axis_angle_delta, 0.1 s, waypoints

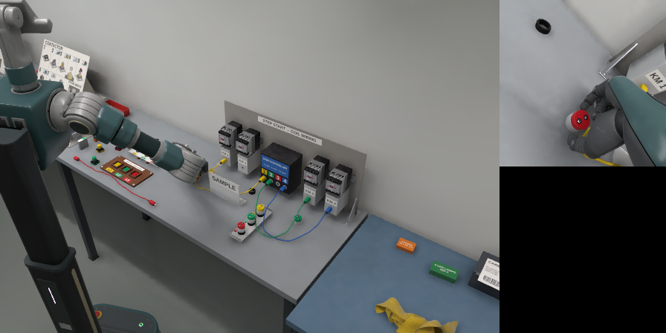R 513 -294 21, 0 -1 -100, 97 -25 0, 26, tips 15 18 124, 15 75 125, 7 44 75, -10 40 66, -21 39 60. Base. Camera -933 -902 1255, 77 20 -61, 23 -97 -2

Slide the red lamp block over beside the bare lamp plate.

position: 0.0 0.0 0.0; rotation: -0.21 -0.14 0.97 0.8; gripper: 1.9; thumb: 0.0 0.5 0.0; index: 0.0 -0.4 0.0; middle: 0.0 0.0 -0.1; ring: 0.0 0.0 0.0; little: 0.0 0.0 0.0
base: 0.0 0.0 0.0
